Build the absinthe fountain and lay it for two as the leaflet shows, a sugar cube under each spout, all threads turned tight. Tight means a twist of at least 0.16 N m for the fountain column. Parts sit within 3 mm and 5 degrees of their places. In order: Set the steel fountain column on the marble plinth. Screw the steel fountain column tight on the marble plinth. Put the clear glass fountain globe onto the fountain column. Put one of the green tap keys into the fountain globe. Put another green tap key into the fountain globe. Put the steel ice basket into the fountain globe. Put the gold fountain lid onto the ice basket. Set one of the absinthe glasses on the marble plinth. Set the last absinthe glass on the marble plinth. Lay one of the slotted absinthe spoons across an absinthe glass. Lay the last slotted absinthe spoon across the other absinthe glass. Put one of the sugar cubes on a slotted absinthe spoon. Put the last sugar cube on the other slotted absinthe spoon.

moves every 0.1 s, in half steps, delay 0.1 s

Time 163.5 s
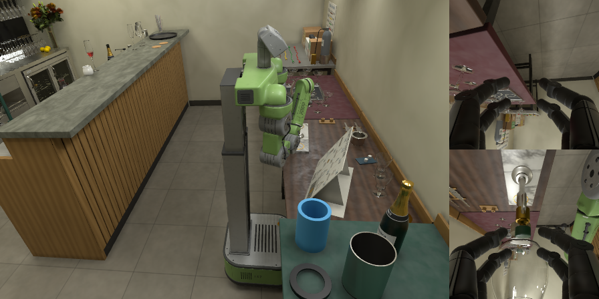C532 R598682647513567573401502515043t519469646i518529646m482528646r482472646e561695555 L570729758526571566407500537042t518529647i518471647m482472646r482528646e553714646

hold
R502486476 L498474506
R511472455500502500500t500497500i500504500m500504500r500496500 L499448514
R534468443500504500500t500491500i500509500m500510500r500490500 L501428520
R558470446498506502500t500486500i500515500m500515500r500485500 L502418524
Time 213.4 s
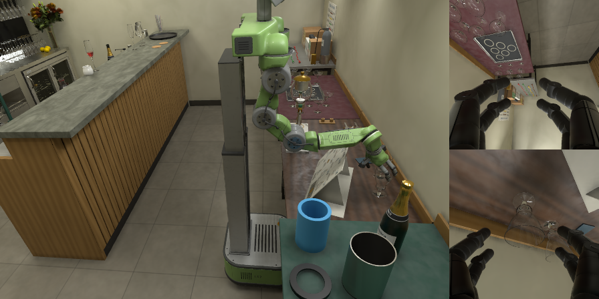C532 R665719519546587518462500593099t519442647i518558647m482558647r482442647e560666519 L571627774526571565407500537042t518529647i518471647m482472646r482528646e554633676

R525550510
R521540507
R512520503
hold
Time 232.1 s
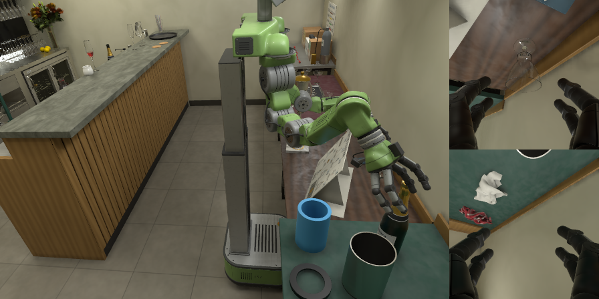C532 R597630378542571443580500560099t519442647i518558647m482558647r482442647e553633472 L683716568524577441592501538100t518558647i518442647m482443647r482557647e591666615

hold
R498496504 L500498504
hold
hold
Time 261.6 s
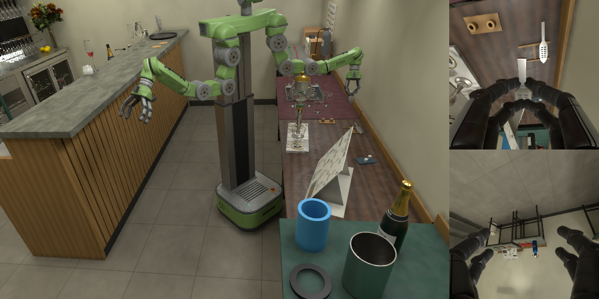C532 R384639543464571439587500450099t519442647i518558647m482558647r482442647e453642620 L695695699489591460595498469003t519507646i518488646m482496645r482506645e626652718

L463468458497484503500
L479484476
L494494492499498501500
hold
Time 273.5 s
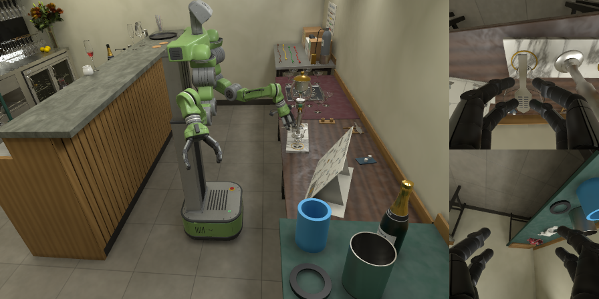C532 R465655467519571432596500528099t519442647i518558647m482558647r482442647e457657571 L585717641543590488526500596026t519520646i518478646m482483646r482517646e500678697

Li500502500
Li500502500
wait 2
L487486520500502498500
L477472543500506498500
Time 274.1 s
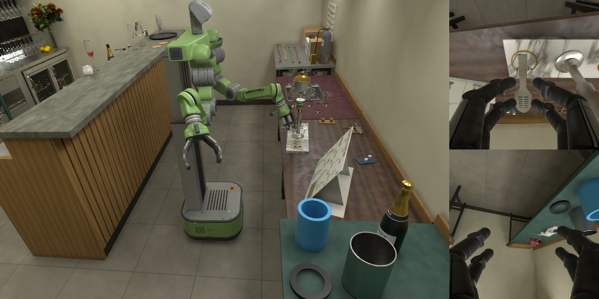C532 R465655467519571432596500528099t519442647i518558647m482558647r482442647e457657571 L585717641543590488527500596024t519520646i518480647m482480646r482519646e500678697

L480470569500508496500
L491472586498512496500
L499478598498514496500
L507482602498514494500
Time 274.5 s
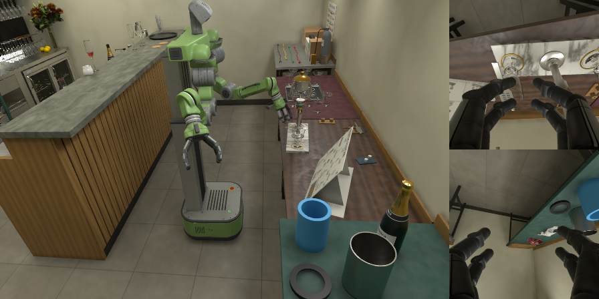C532 R465655467519571432596500528099t519442647i518558647m482558647r482442647e457657571 L582711656544588483534501594024t519520646i518480647m482480646r482519646e494679706

L511484604498514494500
L511486604500516496500
L513488602500516496500
L515488604498516494500
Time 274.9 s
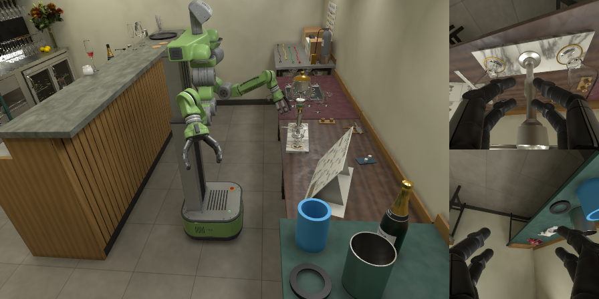C532 R465655467519571432596500528099t519442647i518558647m482558647r482442647e457657571 L584708678545586477545500589024t519520646i518480647m482480646r482519646e488681715

L517490604498514494500
L517492604498514494500
L519492603498516494500
L519492603496516494500
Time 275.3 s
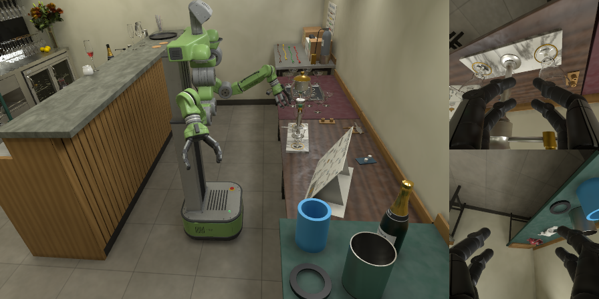C532 R465655467519571432596500528099t519442647i518558647m482558647r482442647e457657571 L588706700546583470555500584024t519520646i518480647m482480646r482519646e487682720

L517492604496516496500
L517494604498514496500
L515494604498514496500
L511494606498514496500
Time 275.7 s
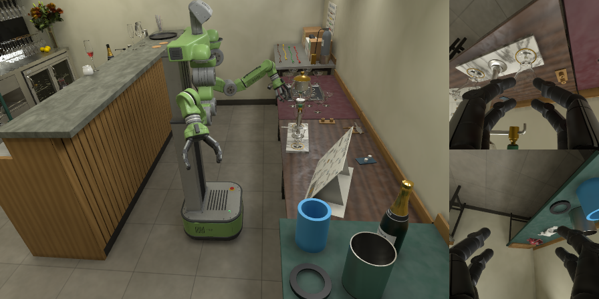C532 R465655467519571432596500528099t519442647i518558647m482558647r482442647e457657571 L592704722545581462564501577024t519520646i518480647m482480646r482519646e493680726

L509494606500514498500
L505494604500514498500
L501496604500514498500
L497498606500514498500
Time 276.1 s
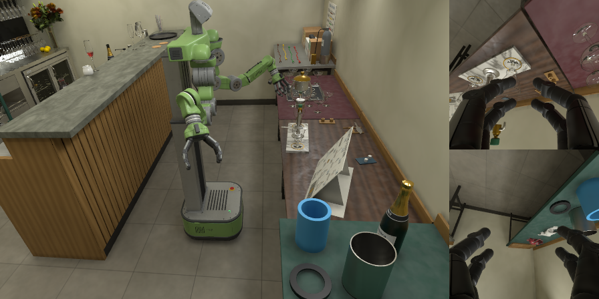C532 R465655467519571432596500528099t519442647i518558647m482558647r482442647e457657570 L594703744541580456573501569024t519520646i518480647m482480646r482519646e502676736

L491498604502514500500
L487500604502512502500
L479502601504510502500
L473502601506510504500
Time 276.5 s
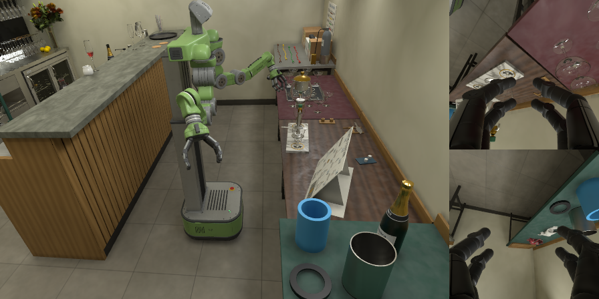C532 R465655467519571432596500528099t519442647i518558647m482558647r482442647e457657570 L592703766536580452579501561024t519520646i518480647m482480646r482519646e509670748

L463504595508510504500
L457506591510508506500
L450508582510506506500
L448508570512506508500
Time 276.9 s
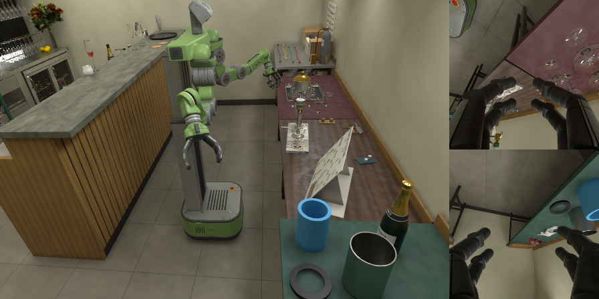C532 R465655467519571432596500528099t519442647i518558647m482558647r482442647e457657570 L584705786530583454583500555024t519520646i518480647m482480646r482519646e511664760

L450508554512504508500
L457506539510502506500
L475504521
hold
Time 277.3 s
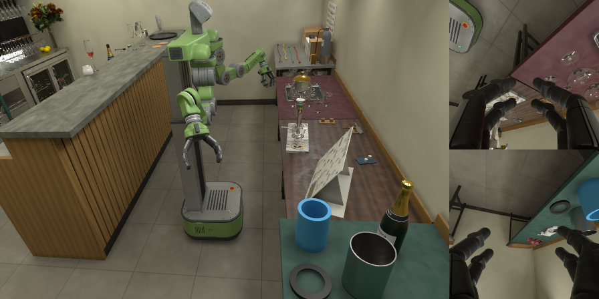C532 R465655467519571432596500528099t519442647i518558647m482558647r482442647e457657570 L574706797525588459585500553024t519520646i518480647m482480646r482519646e509663764

hold
hold
hold
hold
Le500514498
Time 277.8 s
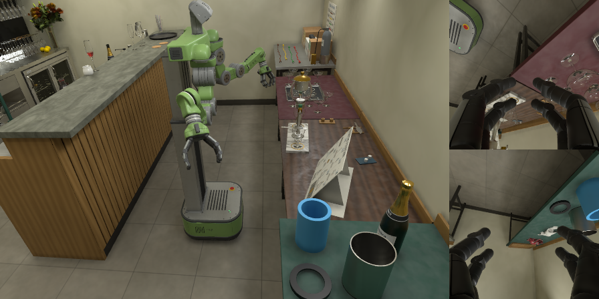C532 R465655467519571432596500528099t519442647i518558647m482558647r482442647e457657571 L574706797525588460585500553024t519520646i518480647m482480646r482519646e509663764

L498500498
hold
hold
hold
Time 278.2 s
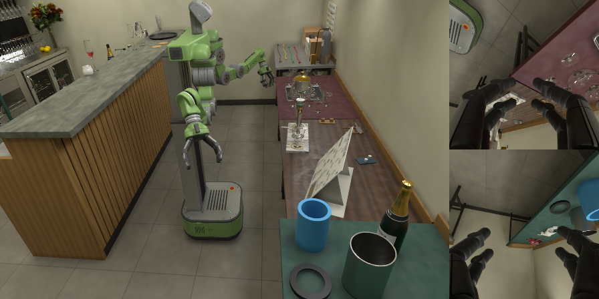C532 R465655467519571432596500528099t519442647i518558647m482558647r482442647e457657571 L574707796525588460585500553024t519520646i518480647m482480646r482519646e509664764

B501501497
B505505490
B510512479
B516518467
B521523456
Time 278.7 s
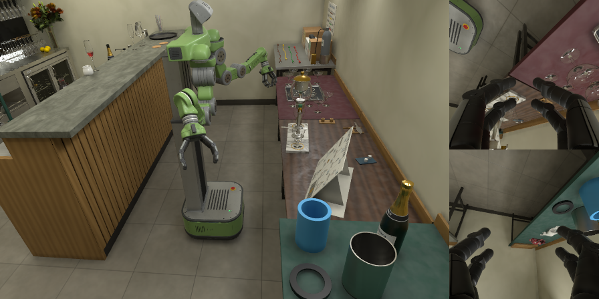C532 R460655468517571432597500525099t519442647i518558647m482558647r482442647e457657572 L579706794524588459586499550024t519520646i518480647m482480646r482519646e514664764

B525528447
B529532439
B533534432
B536537426
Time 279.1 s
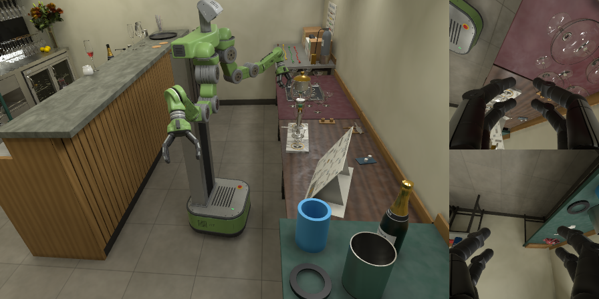C532 R441655479507571430600500510099t519442647i518558647m482558647r482442647e453657582 L608707783518588456593500537024t519520646i518480647m482480646r482519646e538664763

B537539423
B539539421
B539539421
B538539423
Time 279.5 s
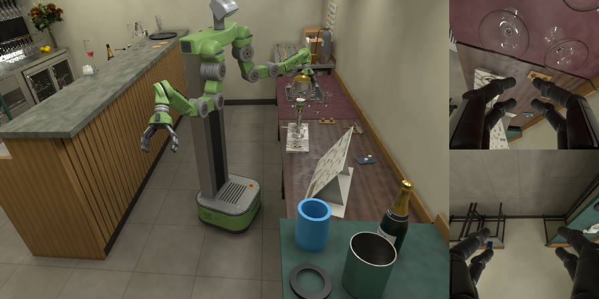C532 R415655500491571430599500487099t519442647i518558647m482558647r482442647e450657597 L647706758507588453599500514024t519520646i518480647m482480646r482519646e575664754

B536538426
B534535430
B530531437
B526528445
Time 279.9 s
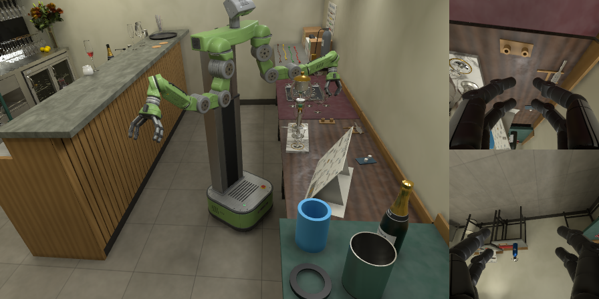C532 R396654525475571434594500465099t519442647i518558647m482558647r482442647e451657612 L679707725496588452600500492024t519520646i518480647m482480646r482519646e607664737

B522524454
B517519464
B511513475
B506507487
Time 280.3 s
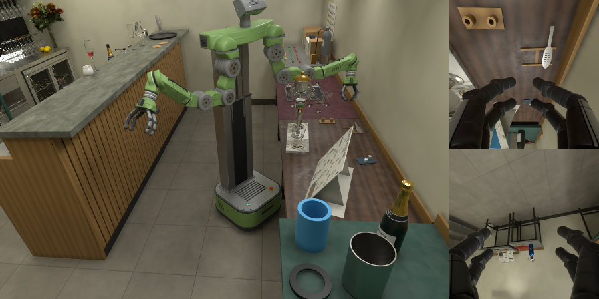C532 R386654542466571438588500452099t519442647i518558647m482558647r482442647e453657621 L695707700489588454598500478024t519520646i518480647m482480646r482519646e626664723

hold
hold
hold
hold
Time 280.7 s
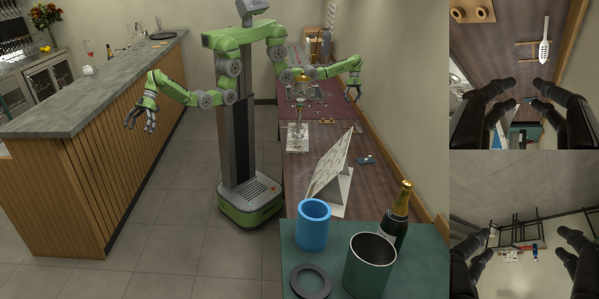C532 R384655546465571439587500450099t519442647i518558647m482558647r482442647e453657623 L697707696488588454597500476024t519520646i518480647m482480646r482519646e628664720

hold
hold
hold
hold
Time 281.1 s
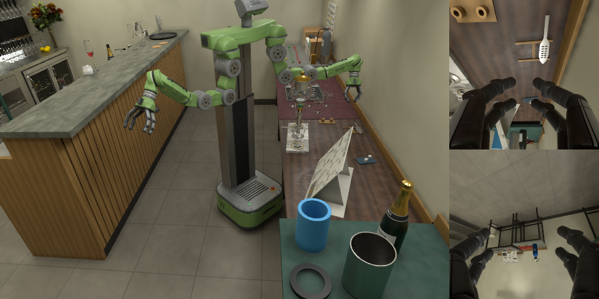C532 R384655545465571439587500450099t519442647i518558647m482558647r482442647e453657622 L697707696488588454597500476024t519520646i518480647m482480646r482519646e628664720

hold
hold
R499510501e500510500 L499510501e500510500
R499526501e500528500 L499526501e500528500
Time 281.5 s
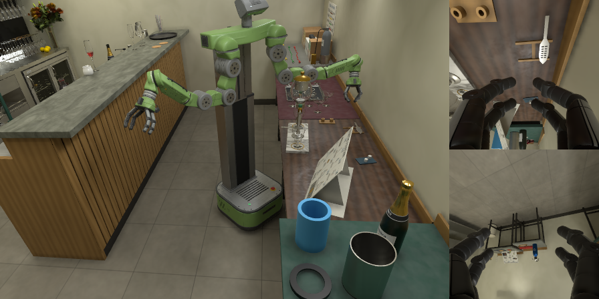C532 R384655545465571439587500450099t519442647i518558647m482558647r482442647e454657623 L697707696488588454597500476024t519520646i518480647m482480646r482519646e628664720

R500540503e500542500 L499542501e500542500
R500542503e500544500 L501544501e500544500
R499536501e500538500 L501536501e500538500
R499524501e500524500 L499520501e500524500
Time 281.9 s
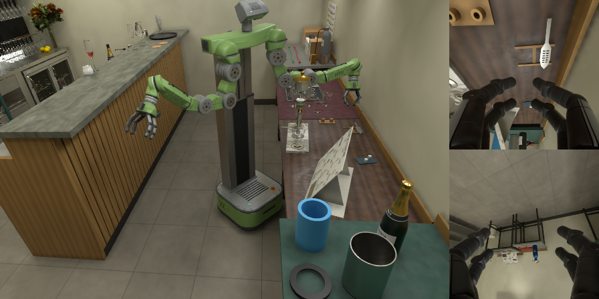C532 R384662545465571439587500450099t519442647i518558647m482558647r482442647e454665623 L697715696488588454597500476024t519520646i518480647m482480646r482519646e628671720

hold
hold
hold
hold
